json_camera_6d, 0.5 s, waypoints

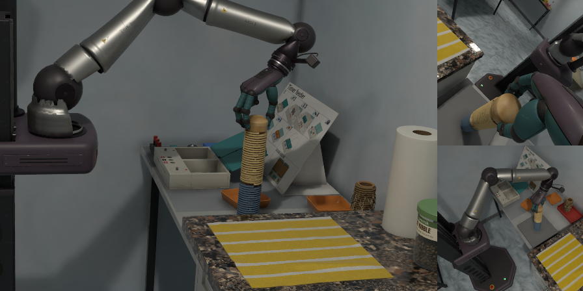R 94 -57 1781, -8 95 30, -88 8 -47, 47, tips 14 16 124, 26 78 125, 6 78 126, -10 43 56, -22 42 51. Base. Camera 788, 8 -95 -30
{"arm": {"position": [0.094, -0.057, 1.781], "rotation": [0.474, 0.298, -0.828, -0.877, 0.077, -0.475], "gripper": 0.047, "thumb": [0.014, 0.016, 0.124], "index": [0.026, 0.078, 0.125], "middle": [0.006, 0.078, 0.126], "ring": [-0.010, 0.043, 0.056], "little": [-0.022, 0.042, 0.051]}, "base": [0.000, 0.000, 0.000]}

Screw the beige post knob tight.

{"arm": {"position": [0.095, -0.070, 1.778], "rotation": [0.471, 0.297, -0.831, -0.879, 0.077, -0.471], "gripper": 0.054, "thumb": [0.012, 0.011, 0.124], "index": [0.027, 0.081, 0.126], "middle": [0.007, 0.083, 0.126], "ring": [-0.011, 0.043, 0.056], "little": [-0.021, 0.041, 0.052]}, "base": [0.000, 0.000, 0.000]}
